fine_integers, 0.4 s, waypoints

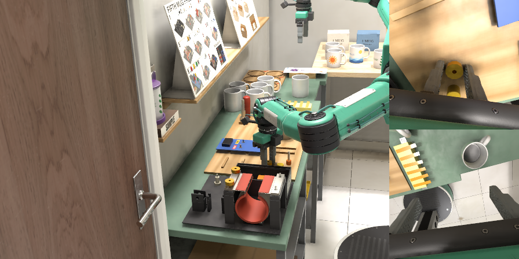R 517 -397 307, 0 0 -100, 0 -100 0, 110. L 493 302 24, 0 0 -100, -42 -91 0, 33. Base. Camera 69 1851 849, 38 -84 -39, -92 -38 -7
51662,-39735,30655,-31406,5,27,11000,49282,30174,2361,-30677,6721,51,3290,0,0,0

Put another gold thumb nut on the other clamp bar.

51645,-39715,30662,-31407,5,13,11000,49309,30166,2464,-30674,6722,33,0,-2,-78,-6
